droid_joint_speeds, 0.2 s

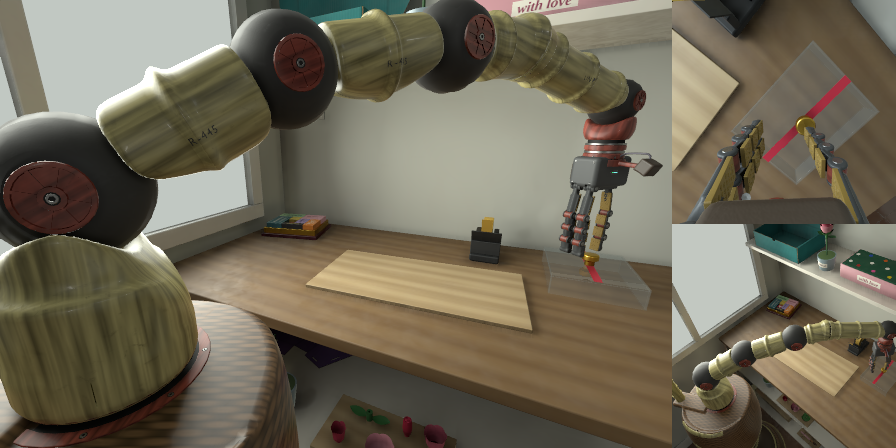R joints 65 62 6 35 0 76 -82, 387 -759 98, 0 0 -100, 30 -95 0, 56. Torso joints 159. Base. Camera -251 -240 330, 96 1 -27, 0 -100 -2

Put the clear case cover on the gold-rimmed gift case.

[-0.01, -0.02, 0.01, 0.02, 0.00, -0.01, 0.01, 0.58, 0.000, -0.066, -0.141, 0.13]
